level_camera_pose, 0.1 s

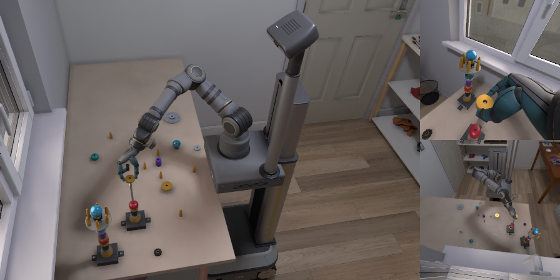R -245 1161 959, 16 87 -47, -95 0 -32, 19, tips 13 16 104, 12 59 105, 6 37 55. Base. Camera 1453, 3 70 71, 100 -5 0
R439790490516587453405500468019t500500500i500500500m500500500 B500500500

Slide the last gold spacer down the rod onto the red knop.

R439792490516587453405500468004t501506499i501494499
